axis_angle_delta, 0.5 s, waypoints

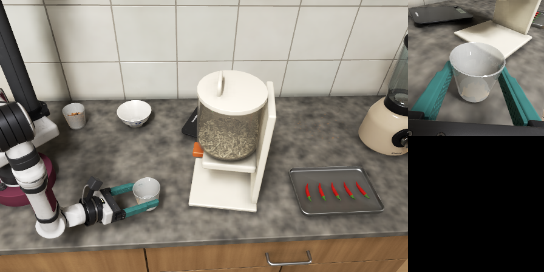R 326 183 57, 22 93 -29, 97 -23 0, 63. Camera 799 -169 808, -46 57 -68, 76 65 3

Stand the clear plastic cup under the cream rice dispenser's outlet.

position: 5.8 11.4 1.7; rotation: -0.01 -0.02 -1.00 11.9; gripper: 6.1
